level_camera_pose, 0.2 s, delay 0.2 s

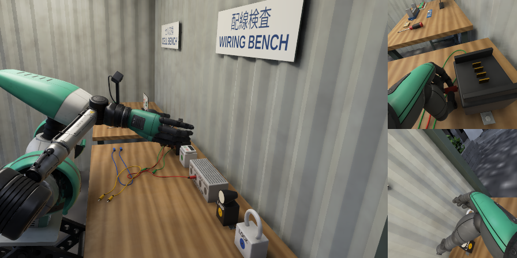R -37 217 749, 76 21 61, 61 8 -79, 96, tips 15 -12 123, 21 106 124, 4 106 125, -13 107 122, -28 104 102. L -103 592 1487, 36 91 19, 48 -1 -88, 0, tips 14 -36 105, 18 -58 109, 6 -45 62, -10 -43 56, -22 -42 51. Base. Camera 625, 2 30 95, 100 -5 0
R491554437576521561561508421096t500500500i500500500m500500500r500500500l500500500 L474648622536591519548499412000t500500500i500500500m500500500r500500500l500500500 B500500500

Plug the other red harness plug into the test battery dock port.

R492555437576521561561508421096 L477647622537591519547499412000t508477485i506525481m500500501l501500500
